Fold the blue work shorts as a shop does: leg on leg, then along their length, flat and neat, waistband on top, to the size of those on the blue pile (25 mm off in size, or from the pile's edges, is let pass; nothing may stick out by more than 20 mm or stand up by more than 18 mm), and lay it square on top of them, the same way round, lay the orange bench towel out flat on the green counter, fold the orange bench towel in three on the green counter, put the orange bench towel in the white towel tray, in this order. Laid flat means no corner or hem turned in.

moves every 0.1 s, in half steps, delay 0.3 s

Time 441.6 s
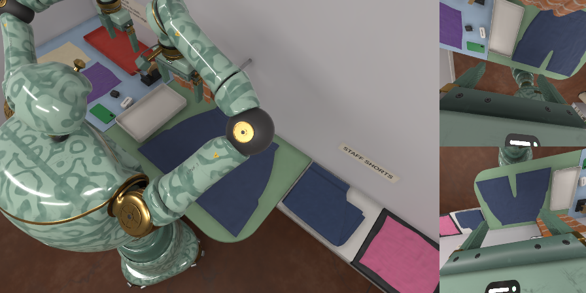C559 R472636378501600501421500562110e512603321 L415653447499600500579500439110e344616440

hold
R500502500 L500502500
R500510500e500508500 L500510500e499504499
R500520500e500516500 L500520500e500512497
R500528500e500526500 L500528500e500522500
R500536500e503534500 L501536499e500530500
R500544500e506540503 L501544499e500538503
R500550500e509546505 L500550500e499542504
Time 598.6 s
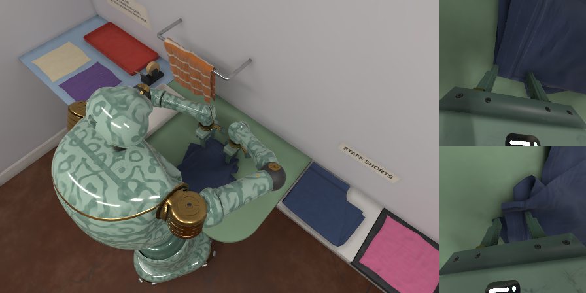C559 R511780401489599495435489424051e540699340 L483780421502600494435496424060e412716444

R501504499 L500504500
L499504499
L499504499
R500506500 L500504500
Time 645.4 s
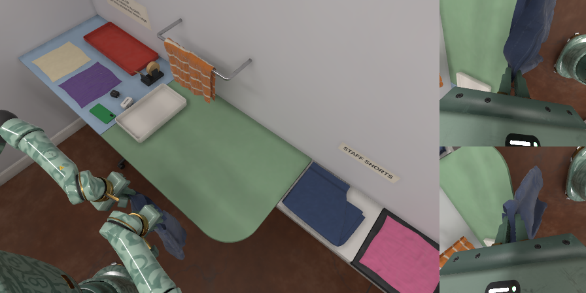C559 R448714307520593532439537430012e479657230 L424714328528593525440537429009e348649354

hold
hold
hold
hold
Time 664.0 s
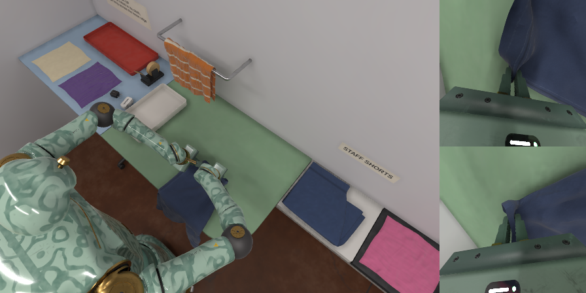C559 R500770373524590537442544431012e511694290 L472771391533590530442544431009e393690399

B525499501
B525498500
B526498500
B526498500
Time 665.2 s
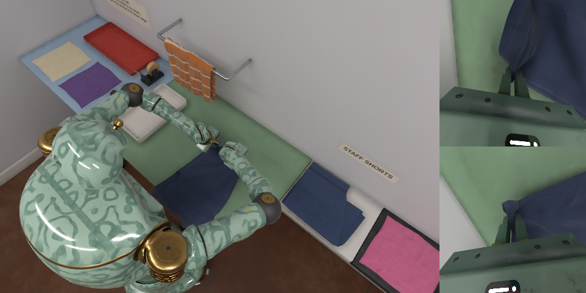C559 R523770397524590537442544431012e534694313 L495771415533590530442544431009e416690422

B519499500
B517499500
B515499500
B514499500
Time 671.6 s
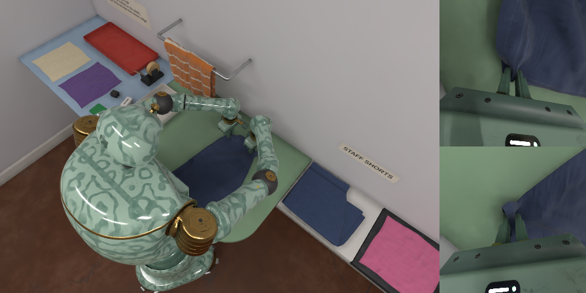C559 R537780411492600498426492433028e535712341 L511780432502600498426500433041e439710426

R504498504
L501500501
R500500500
R500502500
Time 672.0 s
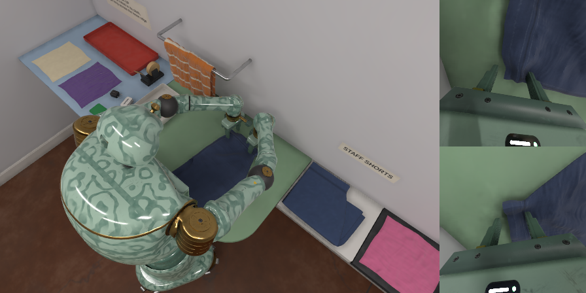C559 R539780414492600498426493433051e533711344 L514780435502600497426500433060e443709422

hold
L499500499
hold
hold
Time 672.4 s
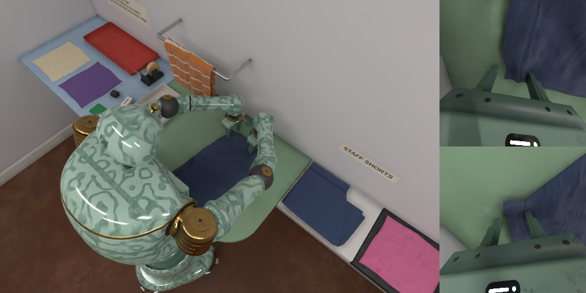C559 R540781414492600498426493433051e533711344 L515780435502600498426500433060e444709422

R500496497501500499500 L500496500
R499490499503500497500 L500490500501500499500
R499484499504500496500 L499484499
R499480499504500496500 L497480500503500497500
R499476499505500494500 L499476499503500497500
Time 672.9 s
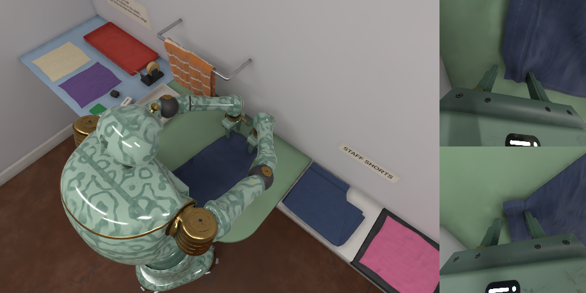C559 R540780414493600499426494433051e534711343 L515779435502600498426500433060e443709423

R497472500507500493500 L499474499503500497500
R499474499505500494500 L499476499503500497500
R497476497505500494500 L499478499
R497482500 L499484501501500499500
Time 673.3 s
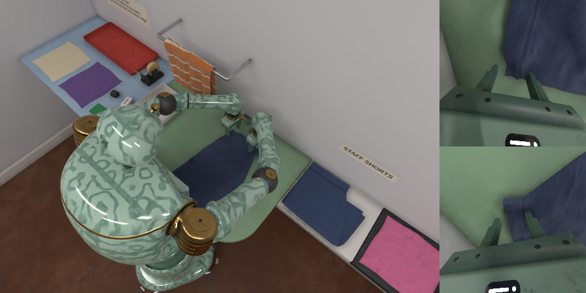C559 R539776414497600503426500433051e538710340 L514775435504600500426503433060e440707426

R500488500501500496500 L500488500
hold
R499498499
hold
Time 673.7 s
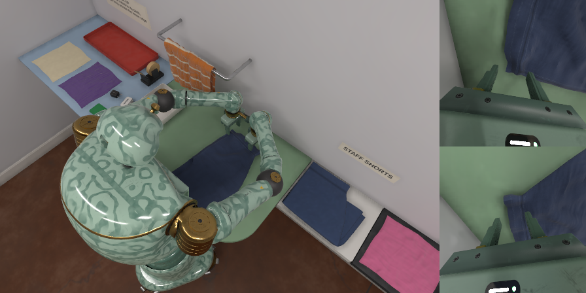C559 R539771414501600506426505433051e540708338 L514771435506600501426505433060e439706428

hold
R499498499500500500460 L499500499500500500460
R499498499501500501460 L499498499500500500460
R500500500500500500460 L499498499501500499460
R500500500500500500484 L499498499501500499480
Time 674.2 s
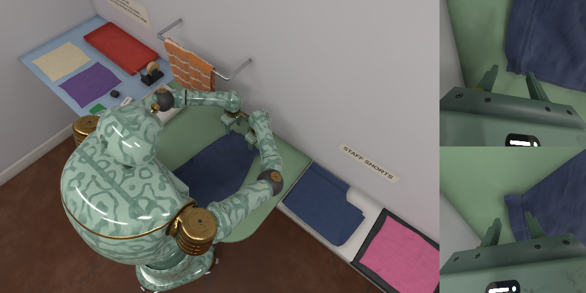C559 R539771414502600506426505433051e540708338 L514771435506600501426505433059e439706428

hold
hold
L500500500
hold
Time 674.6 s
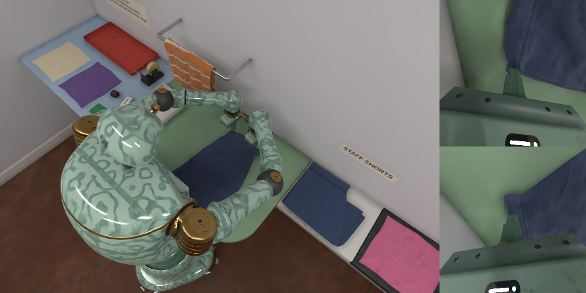C559 R539771414502600506426505433000e540708338 L514771435506600501426506433000e438706429

hold
R494500497 L496500499499500501500
R491502495497500500500 L492502500
R493504496494500500500 L492504500500500503500
R493508499 L494508500500500506500
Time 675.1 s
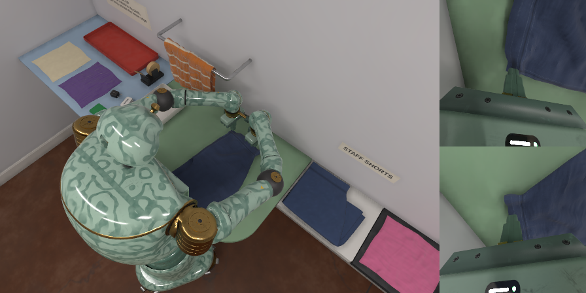C559 R539771414502600506426505433000e540708338 L514771435506600501426505433000e438706428

R497512497497500500500 L497512500
R500516497496500502500 L499516499500500503500
R499518499 L499518499500500503500
R497520500497500500500 L499522499500500503500
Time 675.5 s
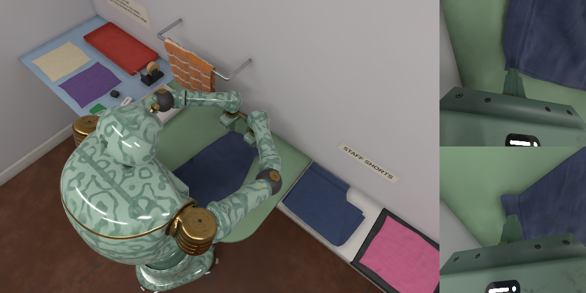C559 R538773413501600503426503433000e539709339 L513773435503600501426503433000e439707428

R500522500 L500522500499500501500
R500522500499500501500 L500522500499500501500
R500516500 L500516500
R500510500 L500512497
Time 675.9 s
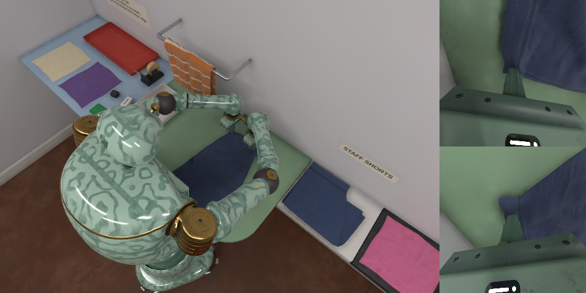C559 R537777413501600501426501433000e536711341 L513777435501600500425501433000e441709425

R499506499 L500506497500500500500
R499502499
hold
hold
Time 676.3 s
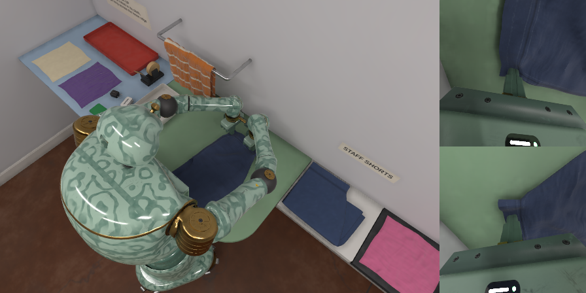C559 R537780413500600500426500433000e535712341 L513780435501600500426501433000e442710423

R500502500
R500504500 L500504500
R499506499 L500506500
hold
R500506500 L499506499
R500508500
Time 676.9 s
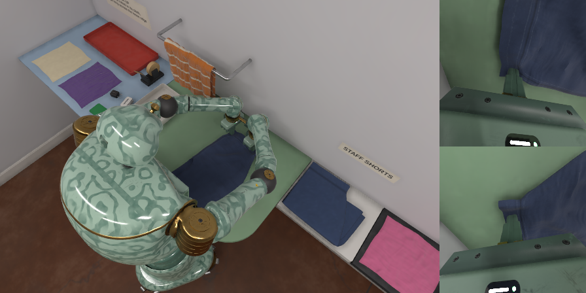C559 R537780413500600500426500433000e535712341 L513781435501600500426501433000e442710423

L500506500
L500508500
hold
hold
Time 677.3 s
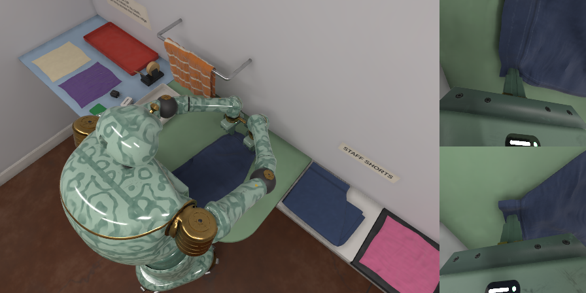C559 R537781413500600501426500433000e535712341 L513781435501600500426501433000e442710423

R499496499 L497496500
R500484497501502499500 L497484500
R500468494504502498500 L496468499498500496500
R498456490506500500500 L491454495500500494500
R495458482506500503500 L483452492500500494500
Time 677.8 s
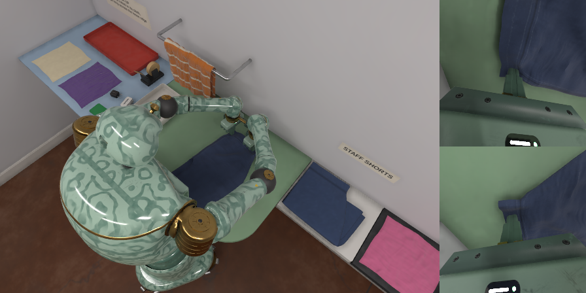C559 R537780413500600501426500433000e536712341 L513780435501600500426500433000e442710424

R493468472 L476458491497500497500
R489476455500500503500 L465464485496500499500
R483478441499500504500 L455468478496500499500
R477482430499500504500 L446472473494500500500
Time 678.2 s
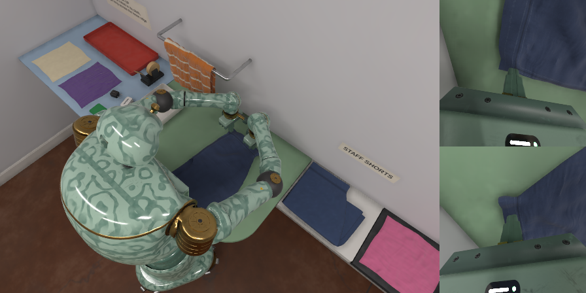C559 R537772410500600505425503434000e542709334 L510771434504600499426503433000e434707431

R474486428499500504500 L444476473494500500500
R473492429499500504500 L446482473494500500500
R470498435499500504500 L449486473494500500500
R470502441 L449488473496500499500
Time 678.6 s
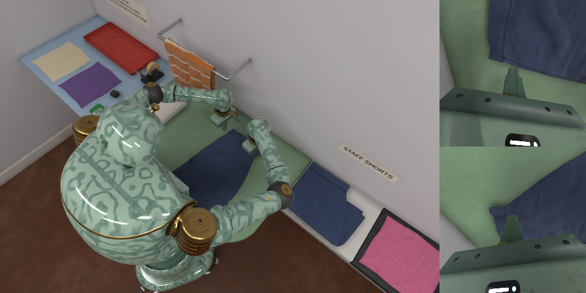C559 R533767397498600505425502434000e550708322 L500765429505600496426501433000e423705439

R469504442 L449490473496502499500
R468506443 L451492474496502499500
R468508446 L453494474496500499500
R469510450 L459496476
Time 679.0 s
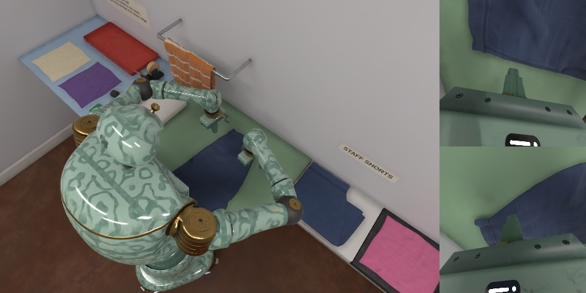C559 R527767384496600505425501434000e553708311 L489762424507600493426500433000e412705443

R472512456 L464496480499500499500
R479510467 L471498484499500499500
R485508478 L481500488
R492504490 L490500493497500500500
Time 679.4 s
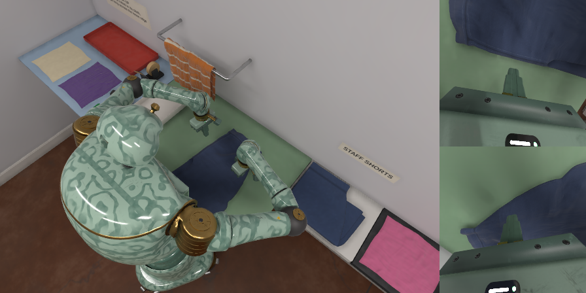C559 R520769373496600505425500434000e554709304 L479760419508599491426500433000e404704445

hold
R499500499
hold
R499500499500500500540
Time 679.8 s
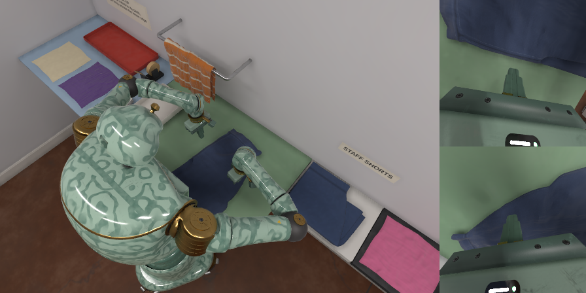C559 R518770369496600505425500434000e554709302 L476760417509599489426499433000e401705446

R501502499497498500500
R503506497497494500500
R507512495497492497500
R510516492496490496500
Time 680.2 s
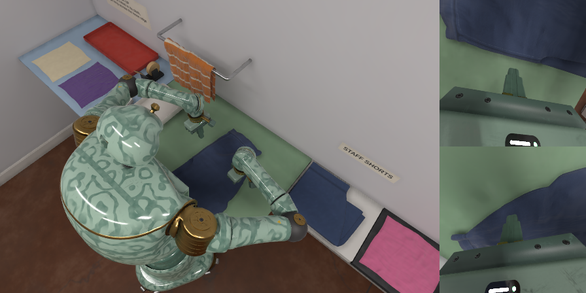C559 R517771369496600505425500434027e554710302 L476760417509599489426499433000e401705446

R507518493494486497500
R505522494494486497500
R504524496494490497500
R503522497496494499500
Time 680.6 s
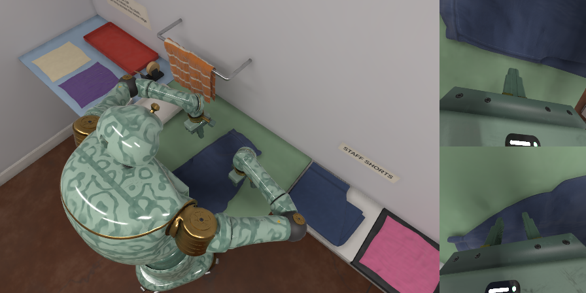C559 R519773367497600501430499428040e554711303 L476760417509599489426499433000e401705446

R501520499
R499518499
R499514499
R500510500
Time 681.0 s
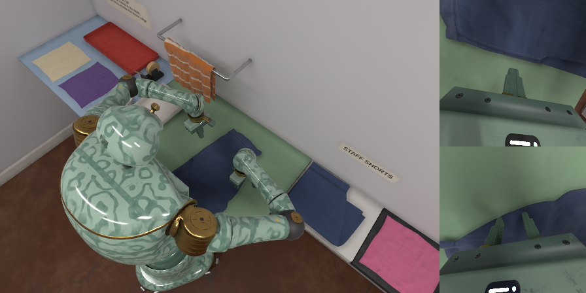C559 R520779367498600497435496424040e553713304 L476760417509599489426499433000e401705446

hold
hold
hold
R500504497
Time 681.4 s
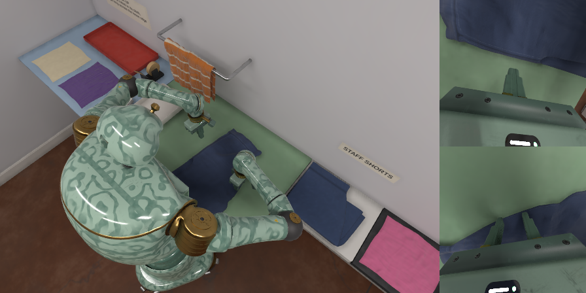C559 R520781367498600497435497424040e552714304 L476760417509599489426499433000e401705446

hold
R501504499500500500500
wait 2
R499506499
hold
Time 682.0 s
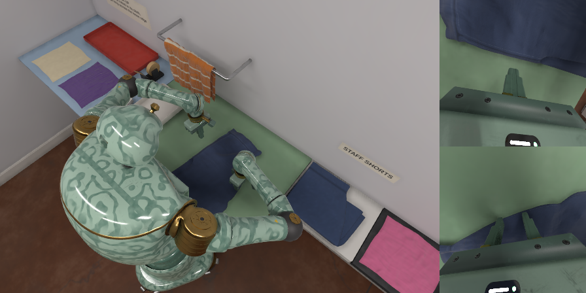C559 R520781367499600498435498424040e552714303 L476760417509599489426499433000e401705446

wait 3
R500504497
R500504497500500500500
R500506497501498499500
hold
R500504497501500499500
R499504499501500499500
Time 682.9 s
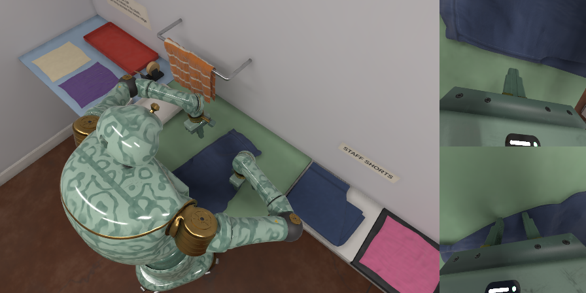C559 R520781367499600499435499424040e552714303 L476760417509599489426499433000e401705446

hold
hold
R500504497500500500497
hold
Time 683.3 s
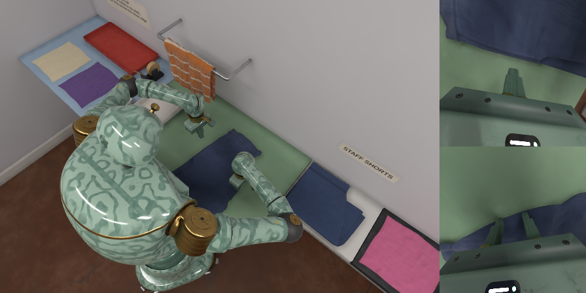C559 R520781367500600500436501423040e552715302 L476760417509599489426499433000e401705446

R501504499499500499497
hold
R501506499500500500497
hold
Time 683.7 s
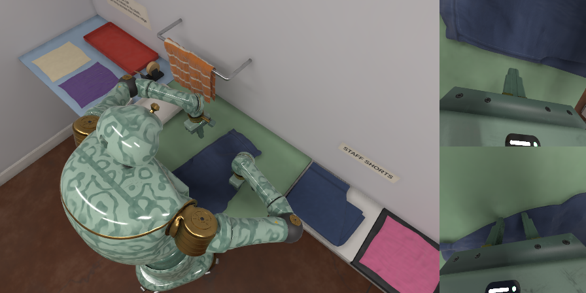C559 R520781367501600500436501423035e552715302 L476760417509599489426499433000e401705446

R500504497500500500497
hold
R501504499499500499497
hold
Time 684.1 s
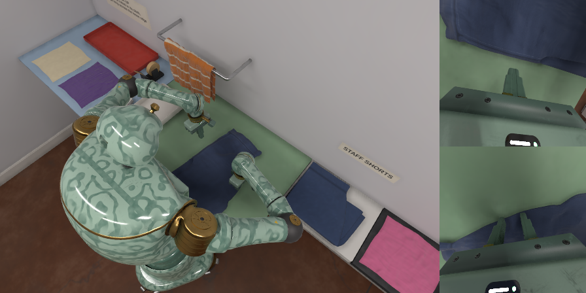C559 R520781367500600501436501423030e552715302 L476760417509599489426499433000e401705446

R499506499500500500497
hold
R500504497500500500497
hold
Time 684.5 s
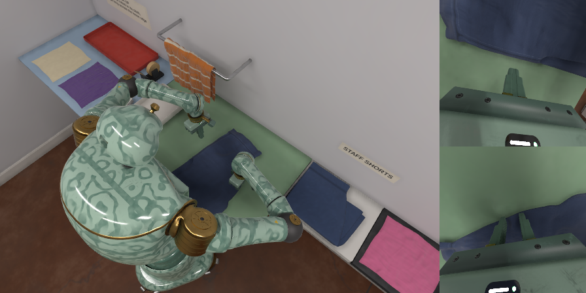C559 R520781367501600501436501423025e552715302 L476760417509599489426499433000e401705446

R501504499499500499497
hold
R501506499500502500497
hold
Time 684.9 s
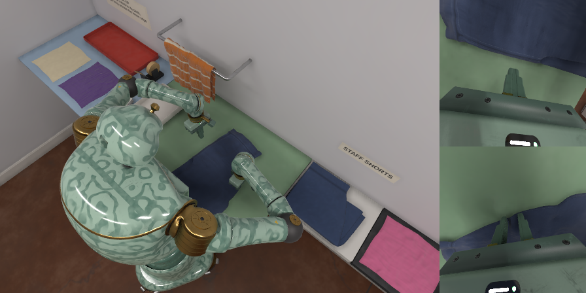C559 R520781367501600501436501423020e552715302 L476760417509599489426499433000e401705446

R501504499500500500497
hold
R501504499499500499497
hold
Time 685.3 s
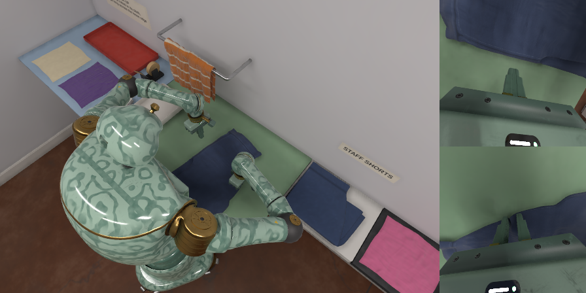C559 R520781367500600501436501423016e552715302 L476760417509599489426499433000e401705446

R500504497500500500497
hold
R501506499500500500497
hold
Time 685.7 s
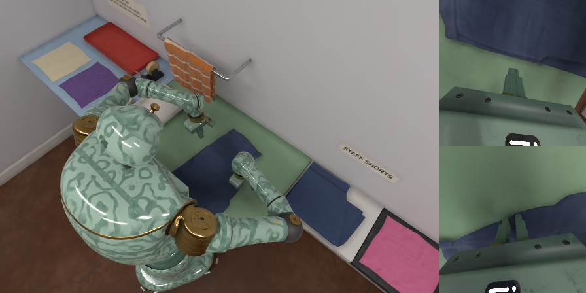C559 R520781367500600501436501423012e552715302 L476760417509599489426499433000e401705446

R500504497
hold
R501504499499500499497
R501504499499500499506
hold
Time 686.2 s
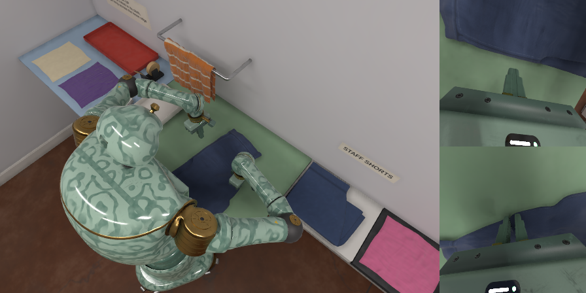C559 R520781367500600501436501423011e552715302 L476760417509599489426499433000e401705446

R500506497500500500506
hold
hold
R500504497
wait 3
R501506499
hold
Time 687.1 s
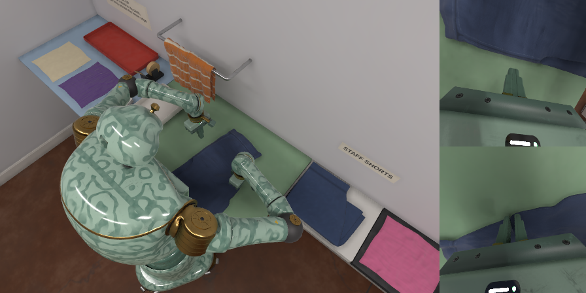C559 R520781367500600501436501423010e552715302 L476760417509599489426499433000e401705446

R500504497
hold
hold
hold
hold
R501506499
hold
hold
R500504497
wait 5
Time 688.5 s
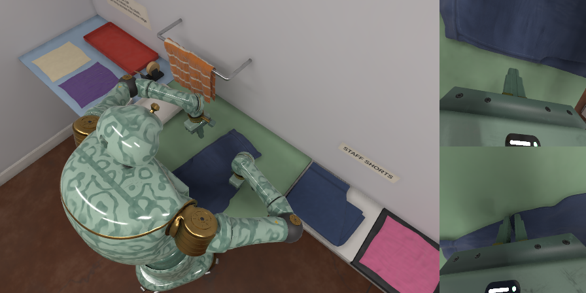C559 R520781367501600501436501423010e552715302 L476760417509599489426499433000e401705446

R500500497
R499496499
R499488501
R497480503500502500500
R496478504500502500506
R495480506
R492486506500500500506
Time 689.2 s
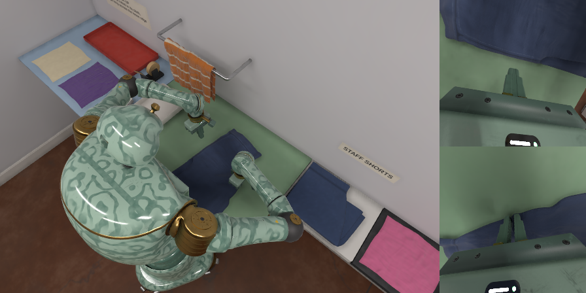C559 R520779367501600500436501424008e553713303 L476760417509599489426499433000e401705446

R491492510
R488494513500500500506
R487494515
R484496518
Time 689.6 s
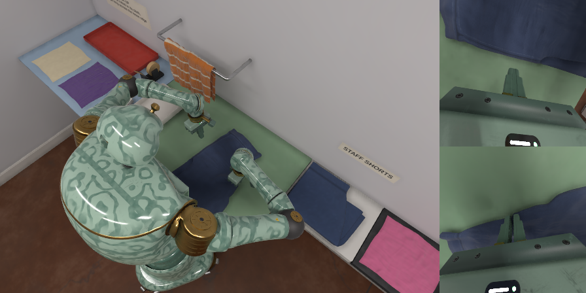C559 R518776369501600500435501424006e553712305 L476760417509599489426499433000e401705446

R483498519
R483498519
R484498518
R487498515
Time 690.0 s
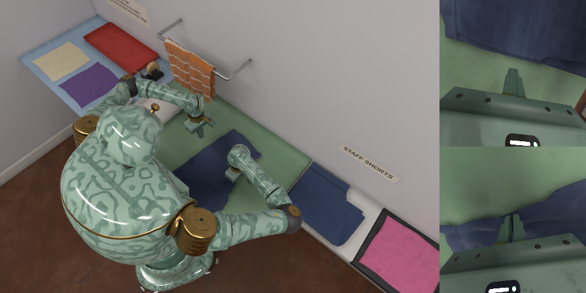C559 R515775373501600500435501424006e552712310 L476760417509599489426499433000e401705446

R491498510
hold
hold
hold
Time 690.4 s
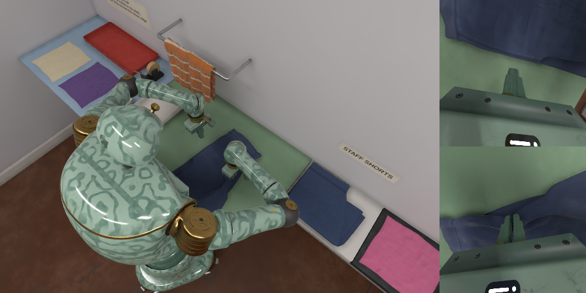C559 R512775376501600500435501424006e550713314 L476760417509599489426499433000e401705446

R501500496
R504500493
R509502490
R513502485
R515504481
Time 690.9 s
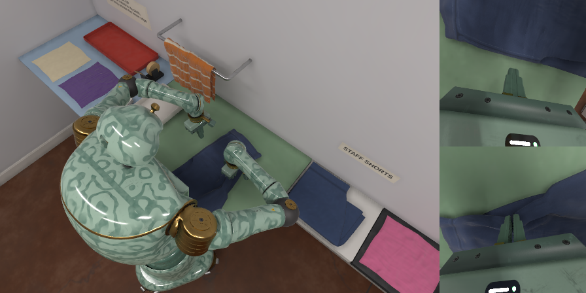C559 R512775375501600500435501424006e551713314 L476760417509599489426499433000e401705446

R516506479
R516510479
R515510481
R513512482
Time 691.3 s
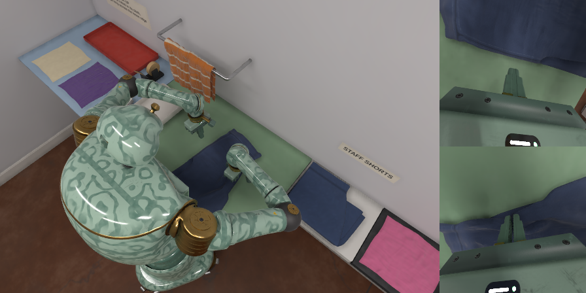C559 R516776372501600501435501424006e552712309 L476760417509599489426499433000e401705446

R512512484
R512512484
R509512487
R508512491
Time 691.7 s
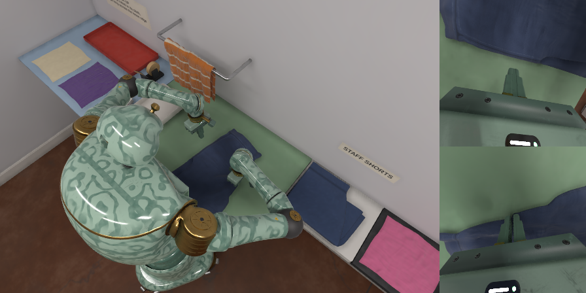C559 R519779368501600500435501424006e553713304 L476760417509599489426499433000e401705446

R505508494
hold
R500502497
hold
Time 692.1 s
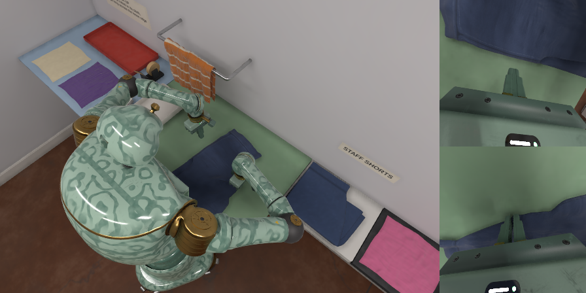C559 R521781366500600501435501424006e553714301 L476760417509599489426499433000e401705446

hold
hold
R501504499
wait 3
R500504497
hold
hold
R500504497499500499539
hold
hold
